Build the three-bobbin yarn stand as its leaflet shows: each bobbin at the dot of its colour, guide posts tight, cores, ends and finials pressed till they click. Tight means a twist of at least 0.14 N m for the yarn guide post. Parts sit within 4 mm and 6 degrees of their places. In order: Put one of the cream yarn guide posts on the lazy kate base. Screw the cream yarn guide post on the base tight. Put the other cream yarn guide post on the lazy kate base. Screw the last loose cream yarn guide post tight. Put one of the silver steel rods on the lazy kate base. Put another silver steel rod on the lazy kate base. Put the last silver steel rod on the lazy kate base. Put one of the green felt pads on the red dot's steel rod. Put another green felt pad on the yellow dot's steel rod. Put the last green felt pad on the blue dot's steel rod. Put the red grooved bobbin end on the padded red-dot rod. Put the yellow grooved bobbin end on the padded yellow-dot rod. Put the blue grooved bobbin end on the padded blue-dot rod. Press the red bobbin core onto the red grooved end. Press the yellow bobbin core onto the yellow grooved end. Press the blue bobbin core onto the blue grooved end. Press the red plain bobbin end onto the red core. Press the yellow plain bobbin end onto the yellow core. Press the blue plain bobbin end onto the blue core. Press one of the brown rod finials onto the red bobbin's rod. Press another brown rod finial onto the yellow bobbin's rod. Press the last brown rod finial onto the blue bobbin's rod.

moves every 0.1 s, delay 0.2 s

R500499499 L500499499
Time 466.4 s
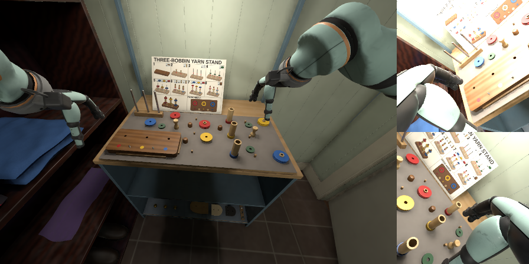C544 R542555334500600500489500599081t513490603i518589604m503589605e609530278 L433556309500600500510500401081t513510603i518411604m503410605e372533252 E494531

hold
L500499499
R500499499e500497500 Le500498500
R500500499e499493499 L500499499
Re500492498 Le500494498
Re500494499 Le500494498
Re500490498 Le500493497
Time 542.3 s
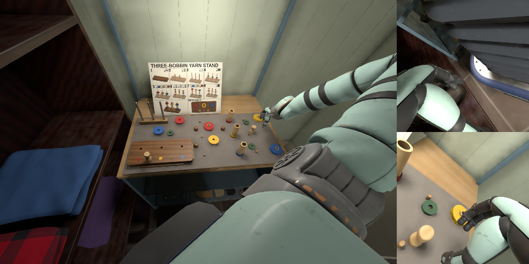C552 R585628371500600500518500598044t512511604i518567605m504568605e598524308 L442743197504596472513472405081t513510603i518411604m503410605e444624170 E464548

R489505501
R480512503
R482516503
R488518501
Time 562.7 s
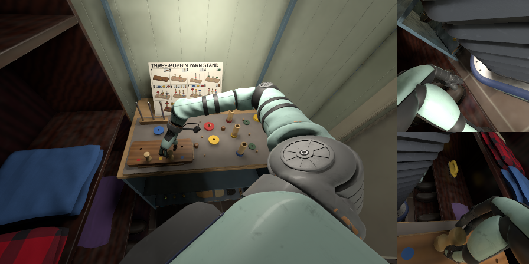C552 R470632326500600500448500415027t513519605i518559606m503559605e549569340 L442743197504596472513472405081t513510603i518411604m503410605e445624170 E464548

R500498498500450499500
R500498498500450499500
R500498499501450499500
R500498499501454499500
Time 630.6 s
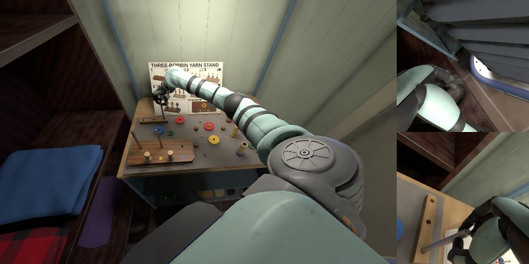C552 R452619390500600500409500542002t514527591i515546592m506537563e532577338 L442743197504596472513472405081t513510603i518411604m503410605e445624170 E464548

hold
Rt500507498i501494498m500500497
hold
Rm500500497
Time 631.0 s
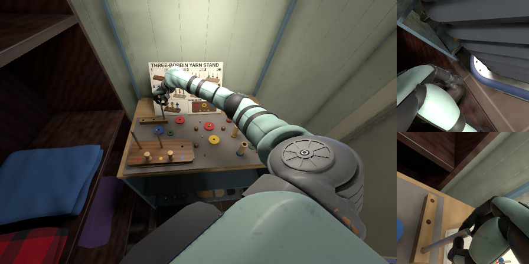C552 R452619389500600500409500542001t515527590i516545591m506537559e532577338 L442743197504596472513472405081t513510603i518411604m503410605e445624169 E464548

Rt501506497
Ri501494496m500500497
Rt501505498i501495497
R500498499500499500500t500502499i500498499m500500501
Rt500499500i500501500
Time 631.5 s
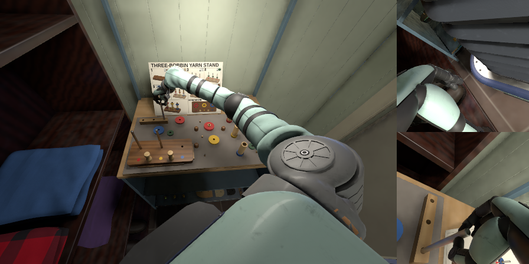C552 R452619390500600500409500542001t514528590i516545592m506537555e532577338 L442743197504596472513472405081t513510603i518411604m503410605e445624169 E464548

R501498499500498500500i500501500
Rt500498500i500502500
R500498499500499500500t500497500i500502500
R500498499500499500500t500494501i499507499m500500501
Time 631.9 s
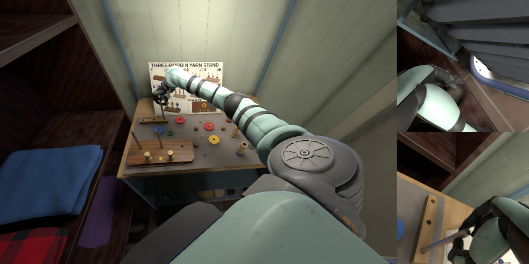C552 R452619390500600500408500540003t514526590i515547592m506537557e532577338 L442743197504596472513472405081t513510603i518411604m503410605e445624169 E464548

R501495499t499493500i498510499m500500503
R501492500500501500500t500497500i499509500m500500502
R501487500500502500500m499500504
R501484501500503500500t500502500
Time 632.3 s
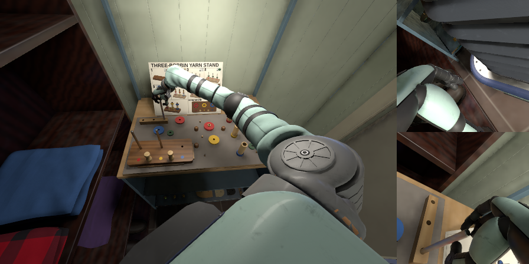C552 R452618390500600500408500540015t514519591i514556592m506537559e532576338 L442743197504596472513472405081t513510603i518411604m503410605e445624169 E464548

R504484507t500501500
R507486513m500500501
R508490514
R507493512
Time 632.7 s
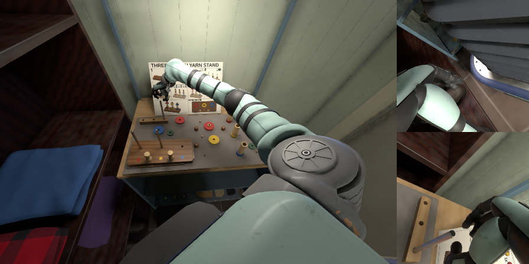C552 R453612393500600500409500542014t514521591i514558592m505537562e532573340 L442743197504596472513472405081t513510603i518411604m503410605e445624170 E464548

R504495506
R501497501
hold
hold
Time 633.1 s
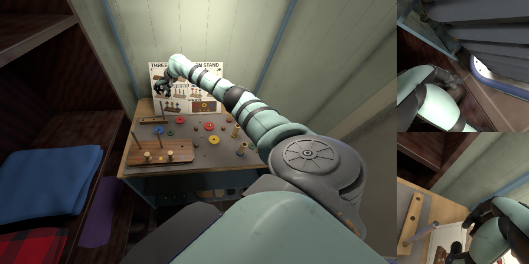C552 R455610397500600500409500542014t514521591i514558592m505537562e531571340 L442743197504596472513472405081t513510603i518411604m503410605e445624169 E464548

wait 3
R496502489
R492506480
R493511482
R496515488
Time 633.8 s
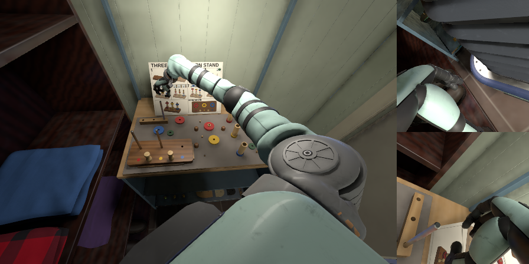C552 R454612394500600500409500542014t514521591i514558592m505537562e532573339 L442743197504596472513472405081t513510603i518411604m503410605e445624169 E464548

R498515493
R500512497
R500506499
hold
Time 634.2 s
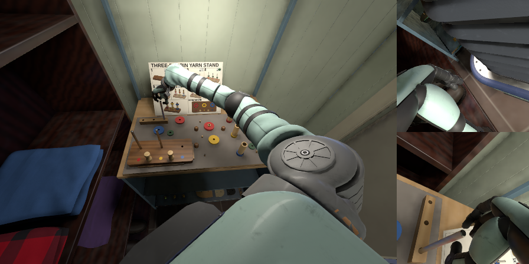C552 R452618390500600500409500542014t514521591i514558592m505537562e533577338 L442743197504596472513472405081t513510603i518411604m503410605e445624170 E464548

hold
hold
Rt501505500i501494500
hold
Ri500494500
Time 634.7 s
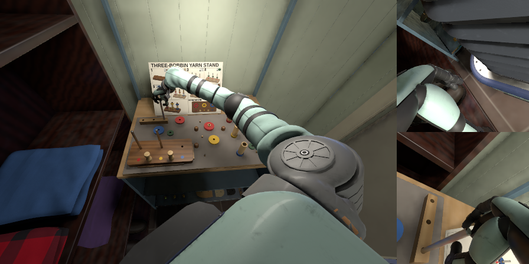C552 R452619390500600500409500542013t514522591i515557592m505537562e532577338 L442743197504596472513472405081t513510603i518411604m503410605e445624170 E464548

Ri500494500
Rt500501500i500494500
Rt500502500i501494500
Rt500503500i501494500
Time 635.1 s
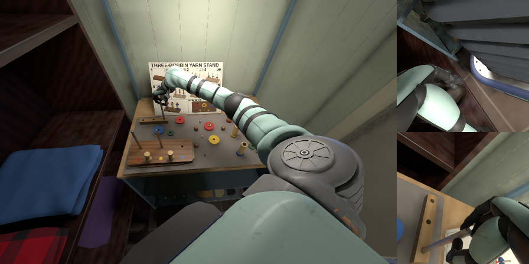C552 R452619390500600500409500542005t515526591i515550592m505537562e532577338 L442743197504596472513472405081t513510603i518411604m503410605e445624169 E464548

Rt500503500i501496499
R501499499t500500499i500498498
Rt500503498i501496497m500500498
Rt500505497i501494496m500500497
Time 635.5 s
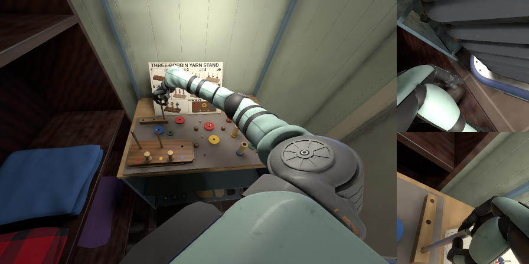C552 R452619390500600500409500542002t515527591i516546593m505537562e532577338 L442743197504596472513472405081t513510603i518411604m503410605e445624170 E464548

hold
Rt501507497i501493497m500500497
R500496499t501506498i501494498
R500493499t501504499i501496499m500500497
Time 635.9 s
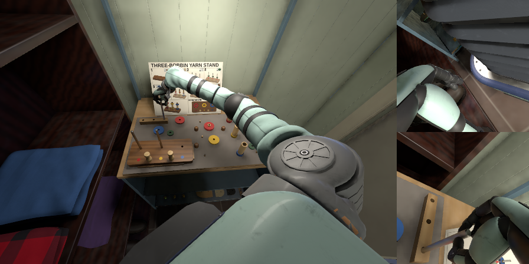C552 R452619390500600500409500542001t515527590i516545592m505537559e532577338 L442743197504596472513472405081t513510603i518411604m503410605e445624169 E464548

R501485498t500503499
R502474497500499500500i500497498m500500498
R507472489500495500500
R515478476500489500500t501504498i500496498
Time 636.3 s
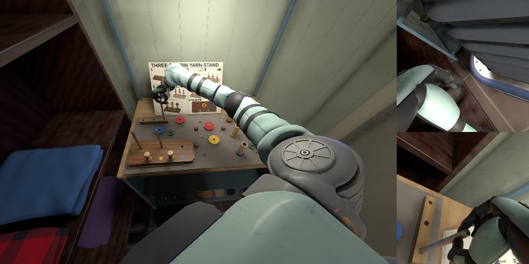C552 R452613389500600500409500542002t515527591i516545593m505537556e534574339 L443743197504596472513472405081t513510603i518411604m503410605e445624169 E464548

R521487466500484500500t501505498
R524494463500482500500i501495497m500501499
R524497462499481499500t501506497m500501498
R523498462498480499500t501507497i501494496
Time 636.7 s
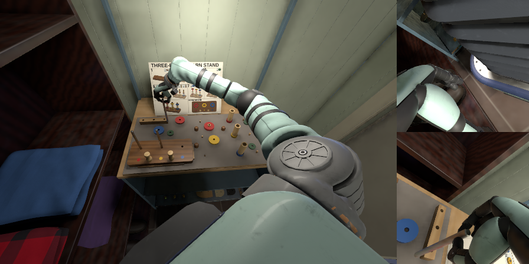C552 R461607374500600502402499518002t515527591i516545592m505537555e547575339 L442743197504596472513472405081t513510603i518411604m503410605e445624169 E464548

R523499462499480500500m500500498
R523499462499481500500
R523498463499482499500
R522498465499482499500
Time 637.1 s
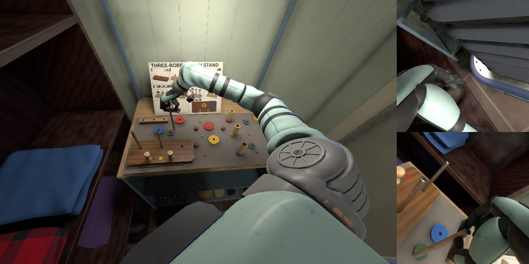C552 R470608360500600501400500492001t515527590i516545592m505538553e560575336 L442743197504596472513472405081t513510603i518411604m503410605e445624170 E464548

R519498468498484500500
R516498473498487500500
R511498482499491500500
R505499492
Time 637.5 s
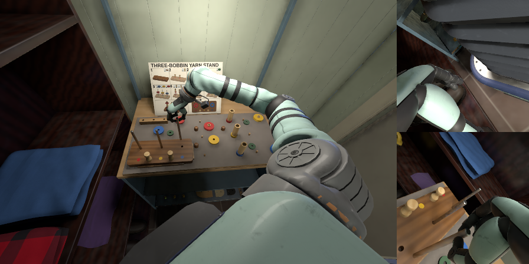C552 R478607346500600501405500470001t515527590i516545592m505537553e568574334 L442743197504596472513472405081t513510603i518411604m503410605e445624170 E464548

hold
hold
hold
R500500497
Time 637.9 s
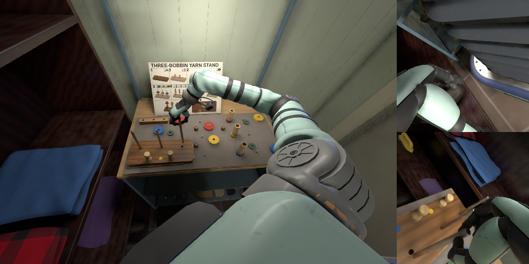C552 R480607344500600500406500466001t515527590i516545592m505537553e569574333 L442743197504596472513472405081t513510603i518411604m503410605e445624170 E464548

R500502496500500501500
R500503496500500502500
R501504496500500502500
R501504496500500502500
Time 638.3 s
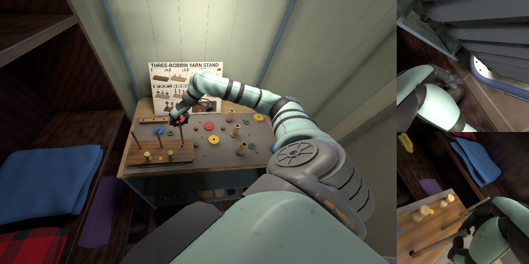C552 R480609344498600500406498466001t515527590i516545592m505537553e570576333 L442743197504596472513472405081t513510603i518411604m503410605e445624170 E464548

R500503496
R500501496501500501500
R500501497
R500500498500500501500
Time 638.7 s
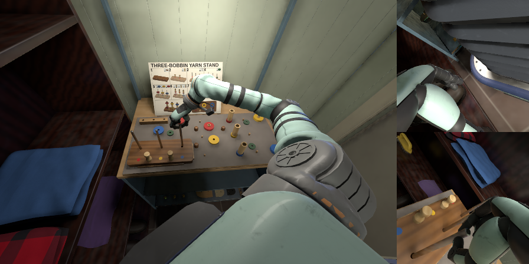C552 R480611342496600501406496466001t515527590i516545592m505537553e571578331 L442743197504596472513472405081t513510603i518411604m503410605e445624170 E464548

R500498499
hold
hold
R500500499
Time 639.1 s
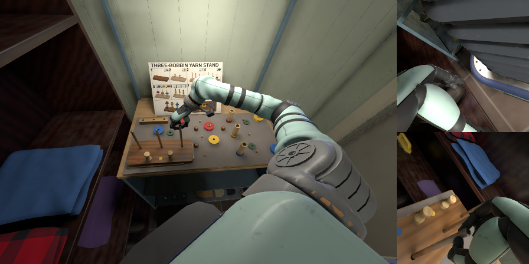C552 R480611342495600500406495466001t515527590i516545592m505537553e571578331 L442743197504596472513472405081t513510603i518411604m503410605e445624170 E464548

R500502500
R499502500
R499502499
R500502499
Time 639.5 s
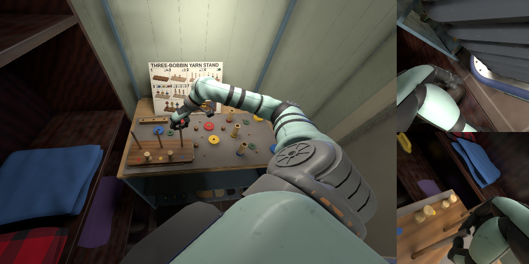C552 R479613342495600500406495466001t515527590i516545592m505537553e571579331 L442743197504596472513472405081t513510603i518411604m503410605e445624170 E464548

R500501499
R500501498
hold
R500499499
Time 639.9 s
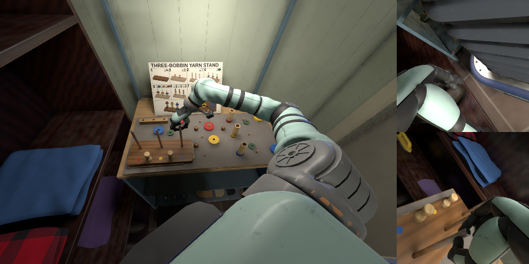C552 R480614342495600500406495466001t515527590i516545592m505537553e571580331 L442743197504596472513472405081t513510603i518411604m503410605e445624170 E464548

hold
hold
R501502499
R501505499
R500505499
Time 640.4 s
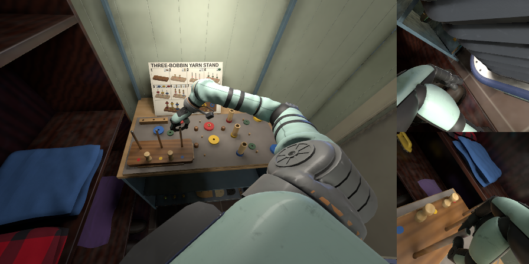C552 R480615342495600500406495466001t515527590i516545592m505537553e571580330 L442743197504596472513472405081t513510603i518411604m503410605e445624170 E464548

R500503499
R500501499
R500500499
hold
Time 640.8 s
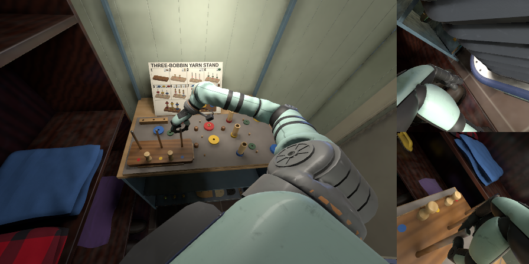C552 R480617342495600500406495466001t515527590i516545592m505537553e571581330 L442743197504596472513472405081t513510603i518411604m503410605e445624170 E464548

hold
hold
R500498499500501499500t501503499i501497499
R500498499500502498500t500499500i500499500
R500498499500501498500i500501500
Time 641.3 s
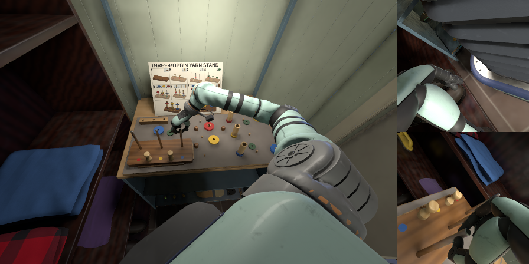C552 R480618342496600500406496467001t515527590i516545592m505537553e571581330 L442743197504596472513472405081t513510603i518411604m503410605e445624170 E464548

R500498499500501498500t500499500i500502500
R500498499500502498500t500498499i500502499
R500498499500501498500t500497500i500503499
R500495499t499492501i498511499m500499504
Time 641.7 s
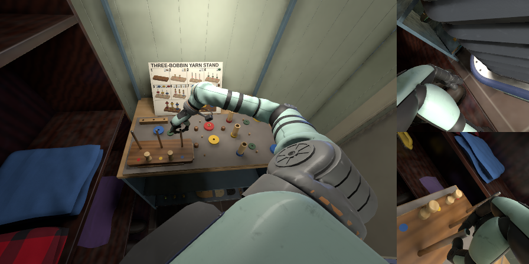C552 R480618342498600500405498469004t515526591i516547593m505537553e571580331 L442743197504596472513472405081t513510603i518411604m503410605e445624170 E464548

R499491500500500499500t498488500i498515499m500499506
R499484501t498488501i498517500m500499506
R499480503499502500500t499492500i499511500m500500505
R497489508497508499500t499497500m500500504
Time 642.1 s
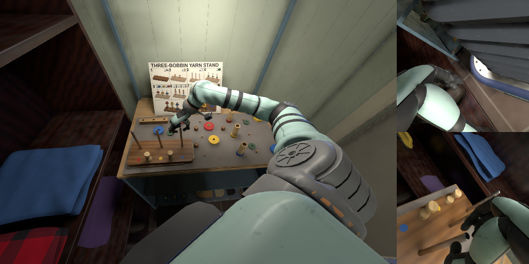C552 R480615342500600500405500469019t514516591i514559591m505536557e570578332 L442743197504596472513472405081t513510603i518411604m503410605e445624170 E464548

R495501512495513499500t500500499
R494509514495516499500
R494513515495517499500
R494514514495517500500
